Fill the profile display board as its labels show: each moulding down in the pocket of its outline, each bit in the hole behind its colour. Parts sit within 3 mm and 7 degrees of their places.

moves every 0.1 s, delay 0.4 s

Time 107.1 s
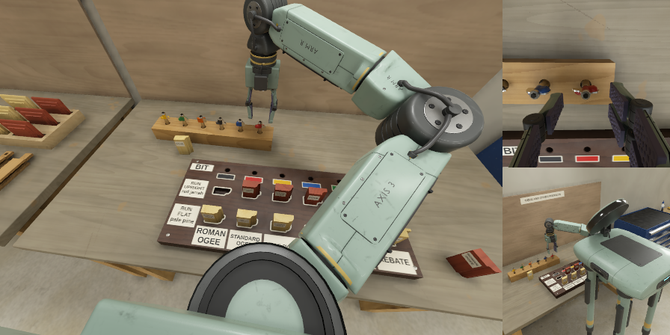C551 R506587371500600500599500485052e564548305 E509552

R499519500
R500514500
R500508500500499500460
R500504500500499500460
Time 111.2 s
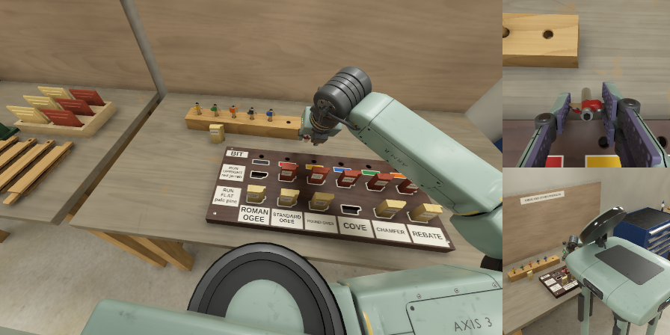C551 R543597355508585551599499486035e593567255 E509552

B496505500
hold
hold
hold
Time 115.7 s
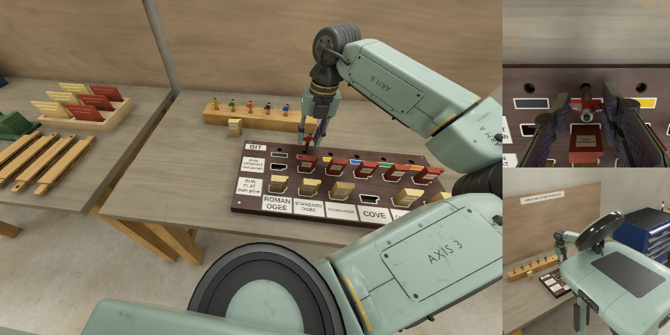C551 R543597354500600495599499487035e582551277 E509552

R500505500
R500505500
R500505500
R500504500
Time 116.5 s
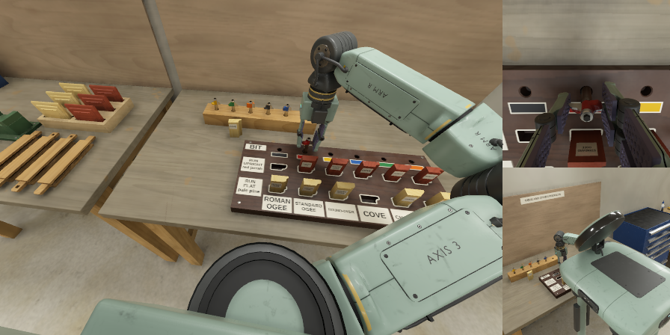C551 R542601354501600495599499487035e583552277 E509552

R500504500
R500503500
hold
hold
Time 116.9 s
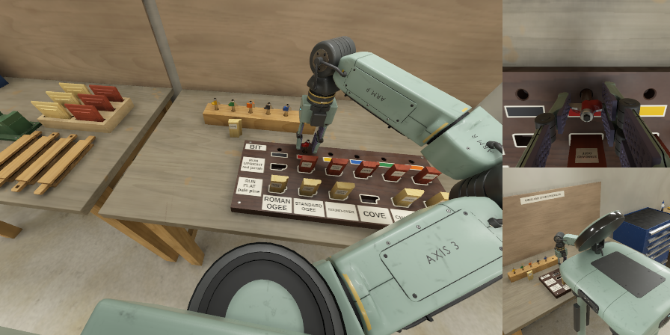C551 R542603354500600495599499487035e583553277 E509552

R500501500499500500510
R500501500499500500509
R500501500500500500500
hold
R500497500
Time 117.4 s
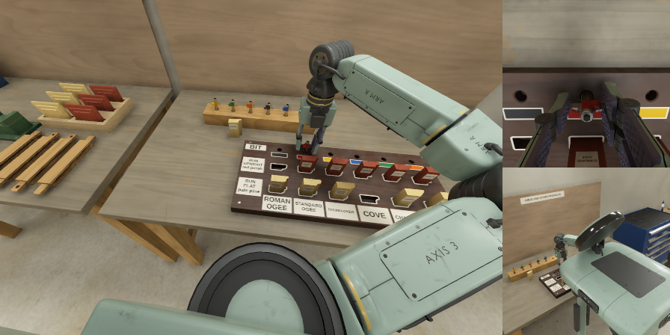C551 R542604354501600495599499487035e583554277 E509552

R500485500
R500473500
R499467500
R495469502500502500500
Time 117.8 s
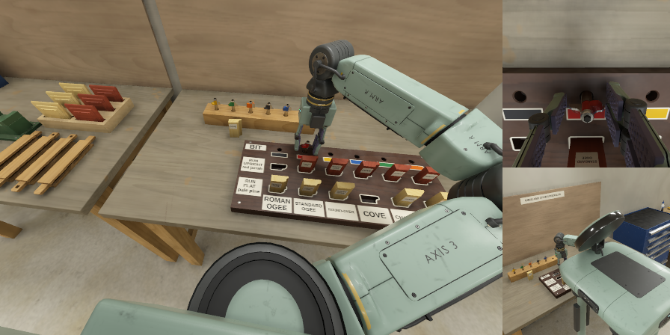C551 R542605354500600495599499487045e583554277 E509552

R483481507500507500500
R471493513500514500489
R460499518501526499500
R452500521502536498500
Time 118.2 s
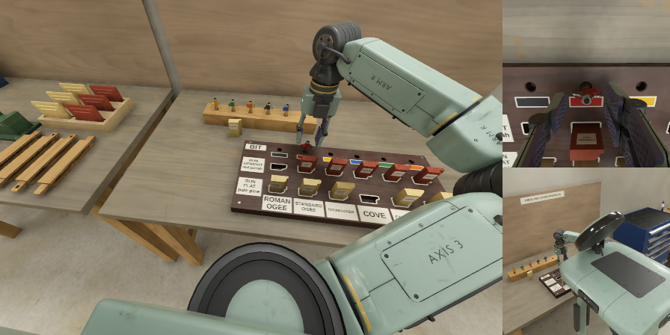C551 R542595354500600495599499486045e582549277 E509552

R449500523502541499500e474489534
R447500524502543499500e473498538
R447501524502544499500e472502538
R447501523502543500500e470503536
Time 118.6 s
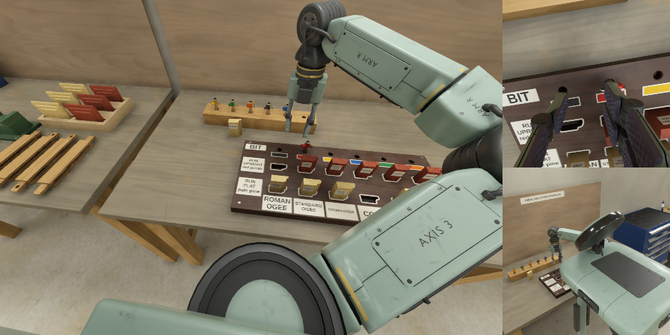C551 R530590359500600495593498464037e576543285 E509552

R449502523502541500500e468502533
R452504522502537500500e468507532
R462507517502524500500e475509525
R473509512501513500500
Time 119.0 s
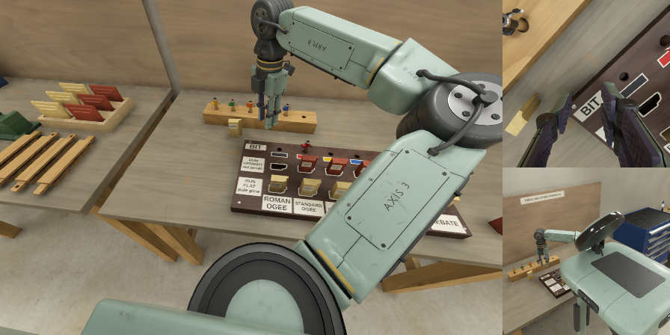C551 R508590370500600497554497416034e564540301 E509552

R488506506501505501500
R497502501501501501500
hold
hold
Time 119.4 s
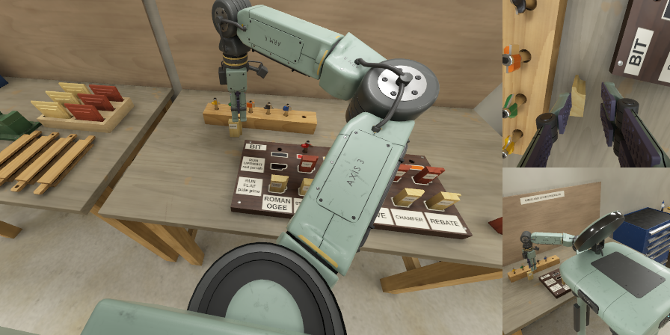C551 R487591379500600499505499400034e550542315 E509552

R501508501500502500500
R501516501501504500500
R501521501
R501519500
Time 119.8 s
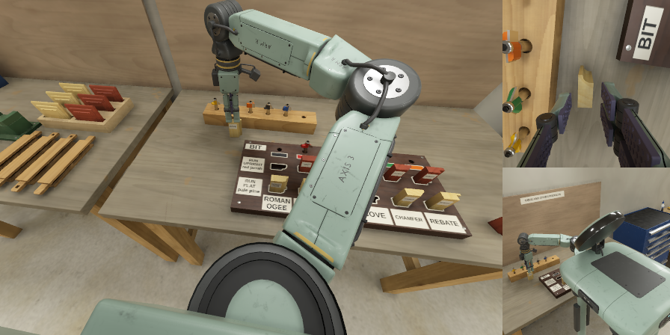C551 R484593380500600500501500400034e548543317 E509552

R500515500
R500511500500500500466
R500506500
hold
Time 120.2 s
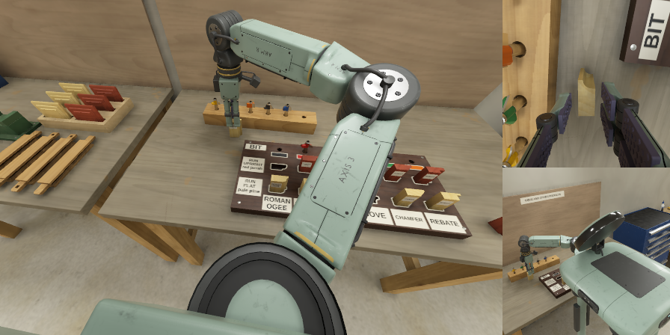C551 R484599381500600501497501400034e549545317 E509552

R500501500
hold
hold
hold
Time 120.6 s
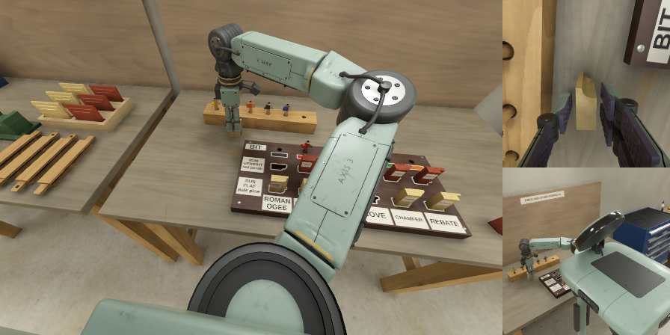C551 R484604381500600500497500400030e550547318 E509552

hold
R502486499
R505471496
R514461489500501500500
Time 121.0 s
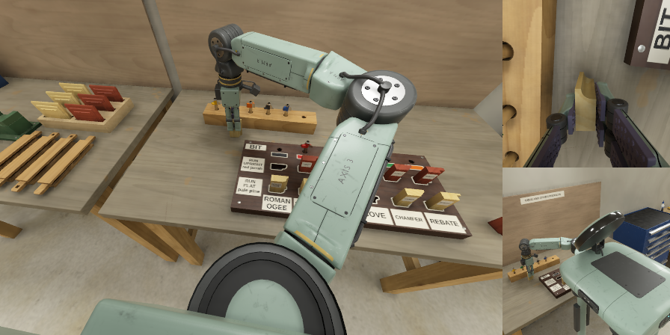C551 R484604381500600501497501400018e550547318 E509552

R524459481
R536465473500501500500e526486470
R545474467499502499500e533491463
R550483463e536495457
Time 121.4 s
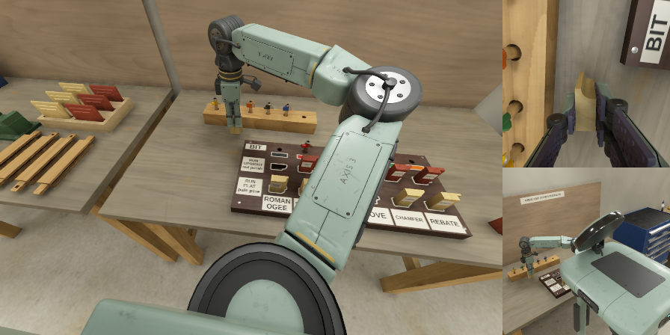C551 R485598380500600501497501400018e550544316 E509552

R553490460499502500500e538499450
R553496460e535505450
R554499460499502499500e532508448
R554501460e529511446
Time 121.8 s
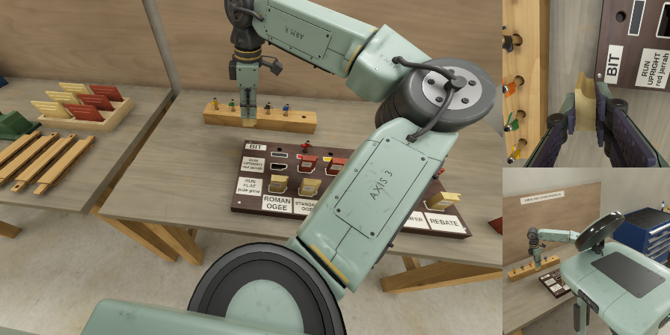C551 R500583369500600501495501400018e561538303 E509552

R553501460499502500500e524512445
R554500459499502500500e520514444
R553500460e515513443
R553501460499501499500e506502439
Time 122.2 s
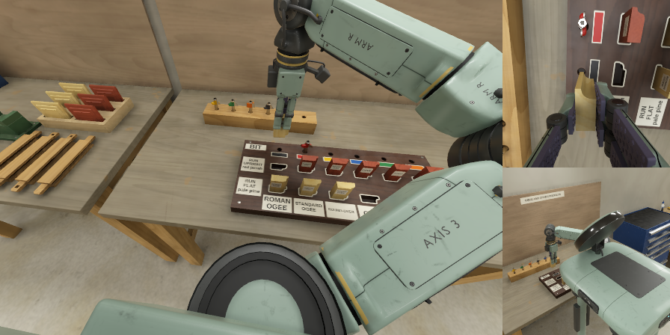C551 R523580351500600502492502400018e576539280 E509552

R553501460499502499500e501501441
R554500460500502500500e496500441
R551502462500502500500e493501447
R542510468e495508460
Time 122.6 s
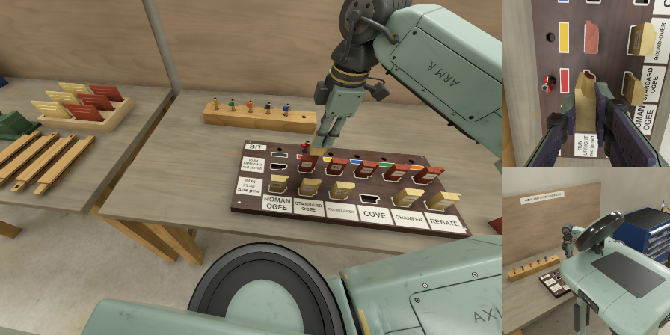C551 R546580333500600502490502401018e585545255 E509552

R530520478e495507470
R516527489e494499480
R506529496e497502489
R501521499e501507496
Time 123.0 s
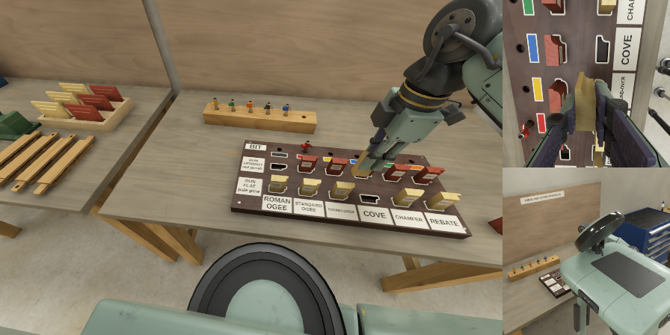C551 R569580316500600502487502401018e584545230 E509552

R500512500e502507499
R500505500e501503500
hold
hold
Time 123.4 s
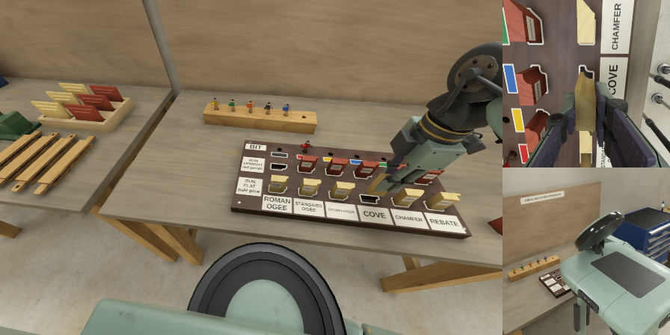C551 R577590310501600502487502401018e582547220 E509552

hold
R500501500
R500502501
R500504501
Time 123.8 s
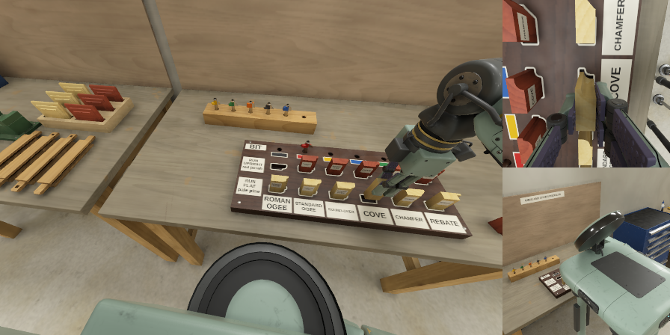C551 R577594310501600502487502401018e582549220 E509552

R500505500
R500505500
R500504500
R500504500
R500505500
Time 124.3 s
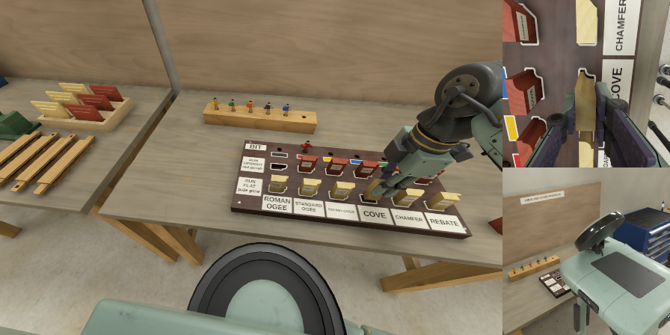C551 R577595310501600502487502401018e583550220 E509552

R500505500
R500505500
R500505500
R500505500
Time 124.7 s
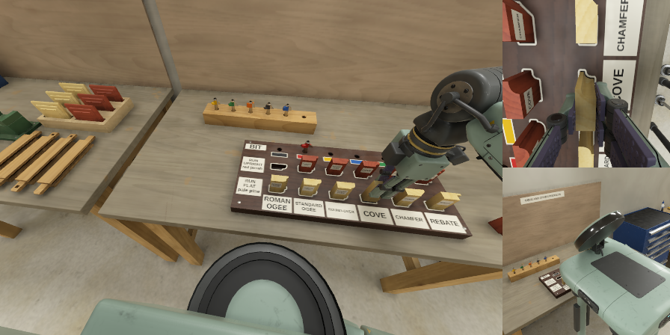C551 R577597310501600502487502401018e583550220 E509552

R500505500
R500505500
R500504500
hold
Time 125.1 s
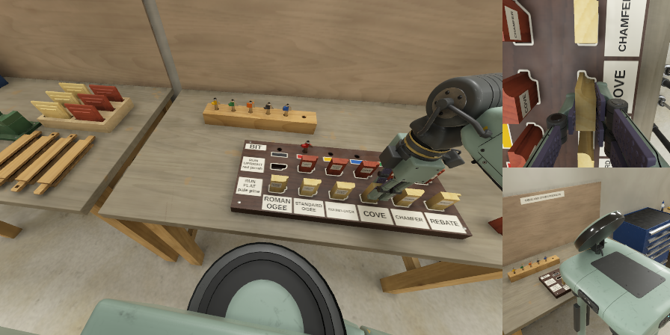C551 R577599310501600502487502401018e583551220 E509552

hold
hold
R500500499500500500510
R500500499500500500509
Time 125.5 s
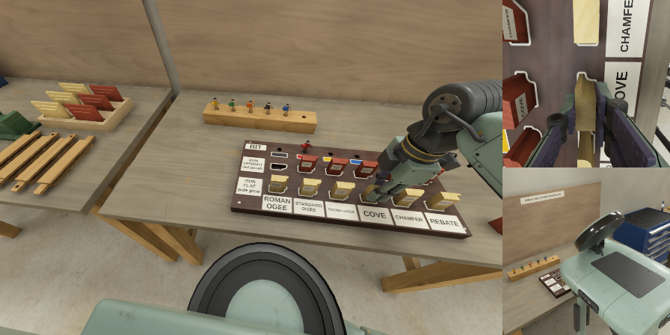C551 R577601310501600502487502401018e583552220 E509552

R500500500
hold
hold
hold
R500493500500500500506
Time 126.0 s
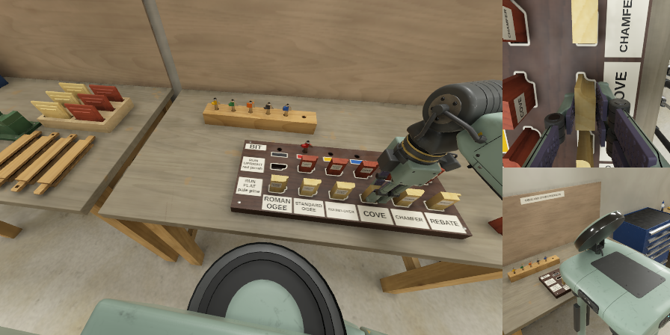C551 R577601310501600502487502401025e583552219 E509552

R500481500
R500472500
R501469500
R510475498500502500500
R524486495500506500500
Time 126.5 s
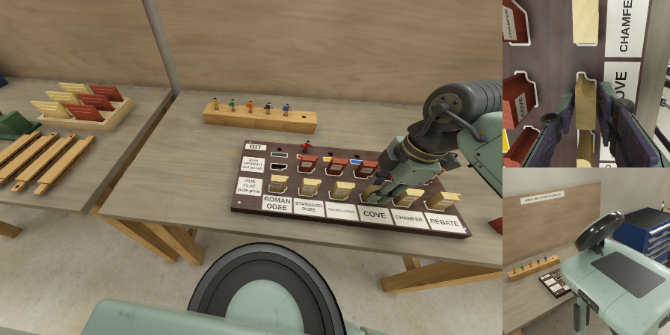C551 R577600310501600502487502401027e583552219 E509552

R540494491500514500500
R552498488500524501500
R558499487500530501500
R560500486499531500500
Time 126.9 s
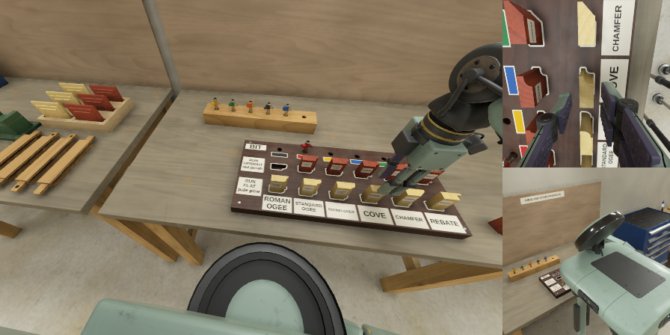C551 R579588309501600502486502401033e581546220 E509552

R561501486499532499500e501498505
R561501486500533499500e504502509
R560501487500532499500
R561502487500532499500
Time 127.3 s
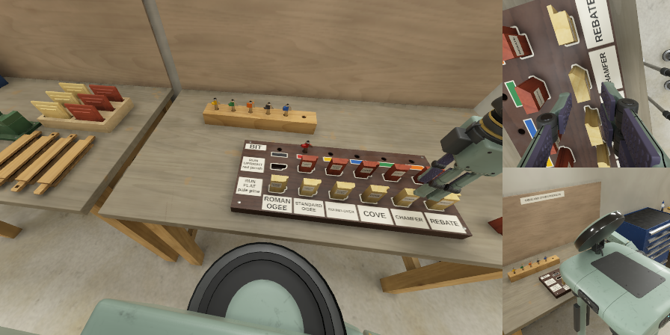C551 R599586305500600502456501410033e580545218 E509552

R559503487500531499500
R557506487500528499500
R550510489499522499500
R536514493499513499500
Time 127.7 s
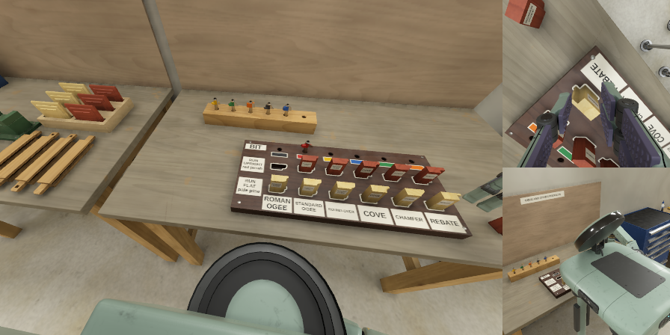C551 R626587298499600501419500441033e582545222 E509552

R520512497
R508506499500501498500
hold
hold
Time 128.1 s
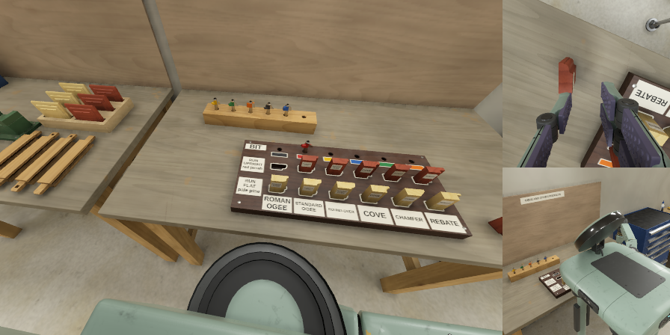C551 R650589292499600500402499479033e585547233 E509552

hold
hold
R500508501
R501517501
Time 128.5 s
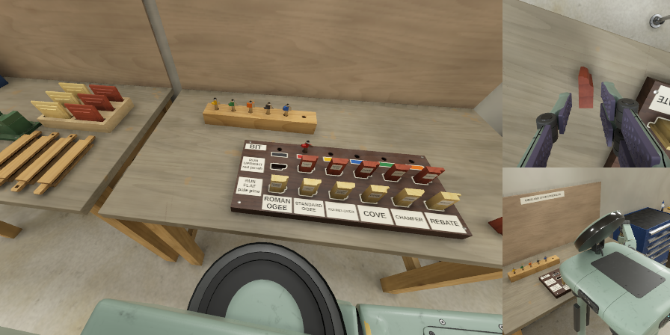C551 R655593291500600500401500483033e586549236 E509552

R501522500
R500521500
R499517500
R500511501500500500467
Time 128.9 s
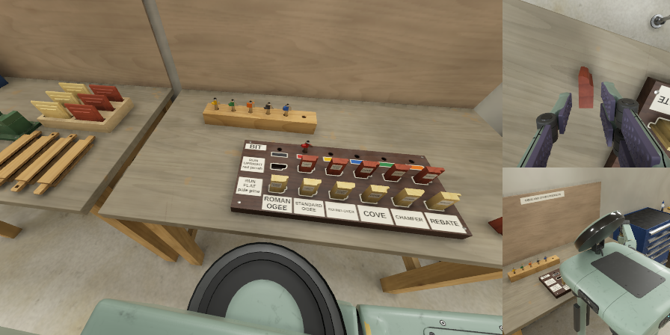C551 R655594292500600500401500483033e586550235 E509552

R500506500
R500503500
hold
hold
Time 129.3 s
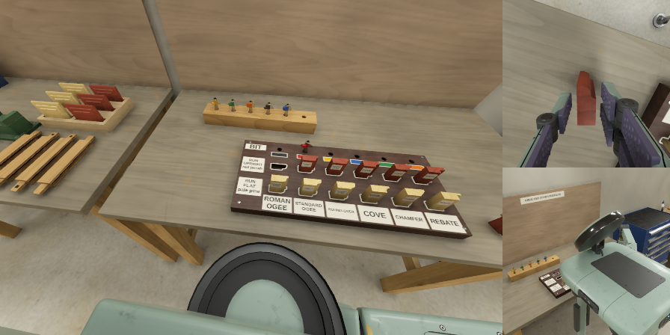C551 R655603292500600500401500483033e587554233 E509552

R499488501500499500500
R495474502500498500500
R486463504500496500500
R477460507500494500500
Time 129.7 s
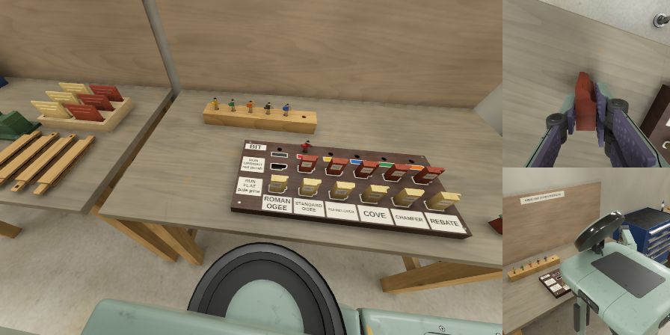C551 R655604292500600500401500483018e587554233 E509552

R466464511500490501500
R456472515500486501500
R448481517500484501500
R443487518500484501500
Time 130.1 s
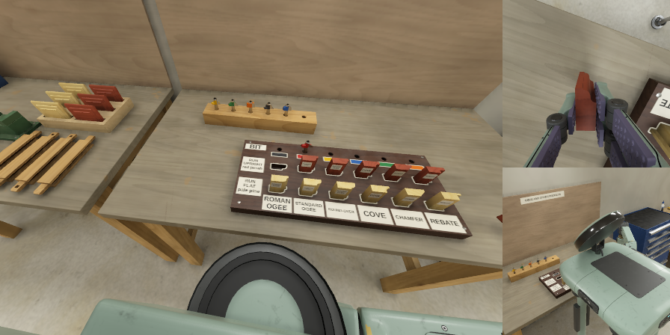C551 R653595293500600500402500480018e586549233 E509552

R440493519500484501500e496497488
R441498520500483501500e501506493
R440500520500483501500e502506498
R440500520500483501500e500501501
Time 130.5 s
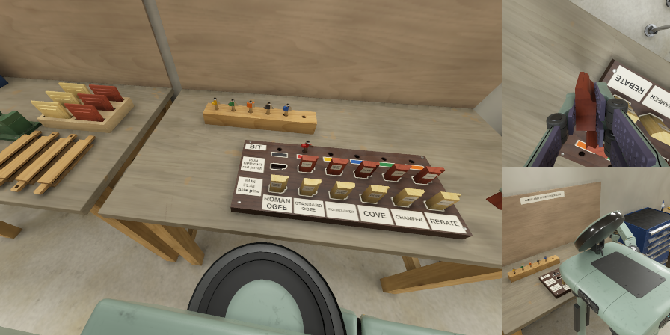C551 R634582299501600500408501462018e582542228 E509552

R439500520501483501500
R440500520501483501500
R440500520500483501500
R439500521500483501500e507504522
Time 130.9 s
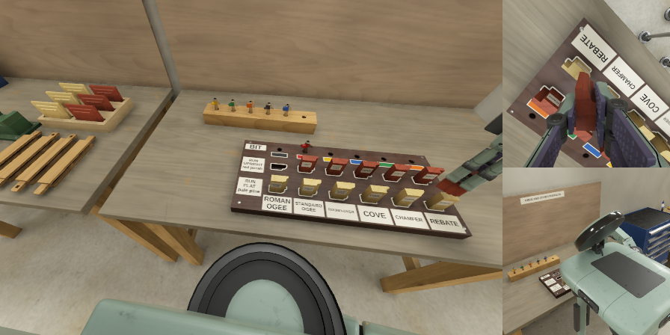C551 R609580307501600500420501440018e581542224 E509552

R441500520500483501500e508505527
R441501520500483501500e505499530
R439500520500483501500e502495534
R440500520500483501500e502500540
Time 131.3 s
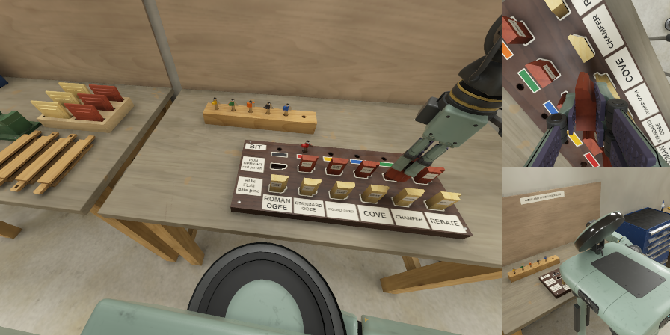C551 R582579316501600501438502421018e581539228 E509552

R440500520500483501500e502504547
R441500520501485501500e498501548
R443500519501488501500e492495546
R447503517500491500500e488491543
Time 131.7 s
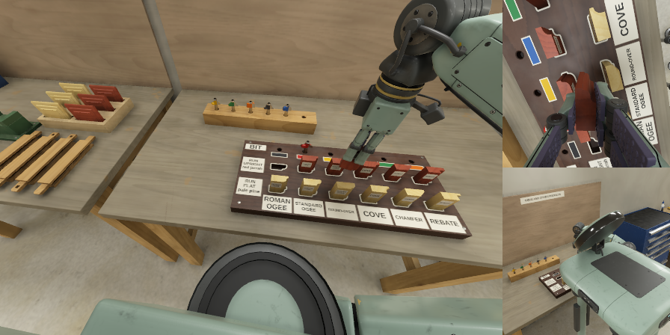C551 R557579325501600501460501408018e583539240 E509552

R461511513500494500500
R476520508
R490526504
R498527502
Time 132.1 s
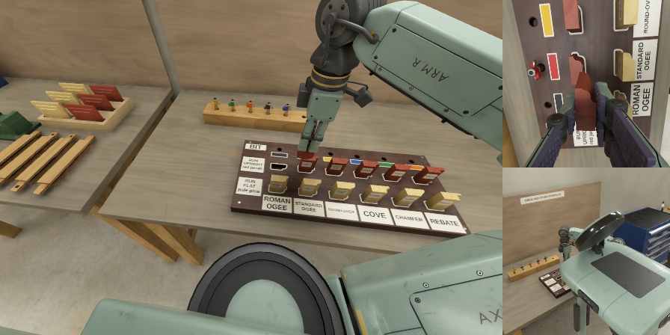C551 R531579333501600501481501402018e582538261 E509552

R500520500
R501511500
hold
R500501500
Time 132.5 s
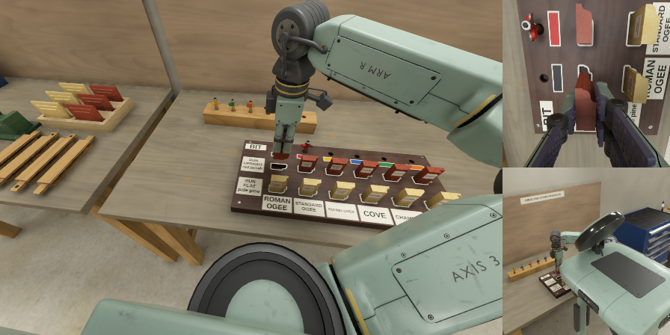C551 R519587337501600501487501401018e579538271 E509552

hold
hold
hold
R500501501
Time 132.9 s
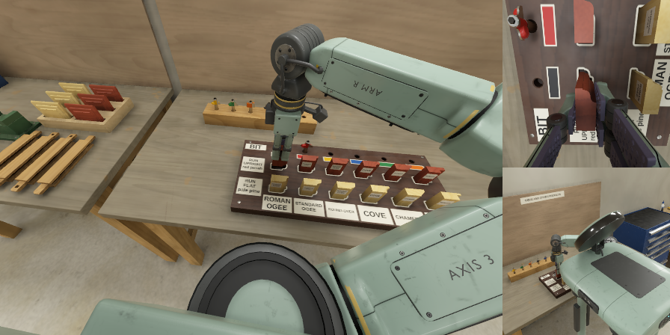C551 R519593337501600501487501401018e580540271 E509552

R500503502
R500504501
R500505500
R500505500
R500505500
R500506500
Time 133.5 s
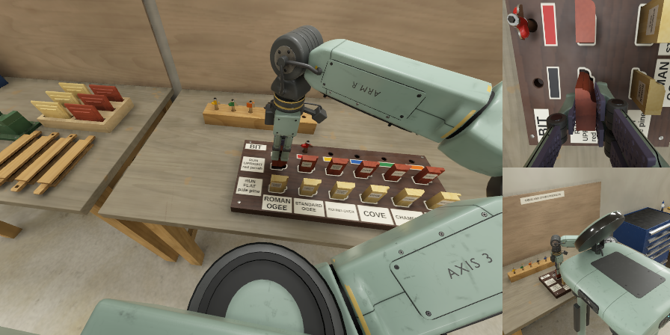C551 R519594338501600501487501401018e580540272 E509552

R501506500
R500505500
R500505500
R500505500
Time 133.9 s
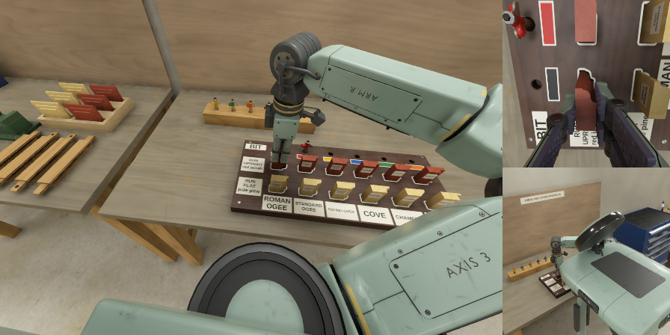C551 R519596338501600501487501401018e580541272 E509552

R500505499
R500505499
R500505500
hold
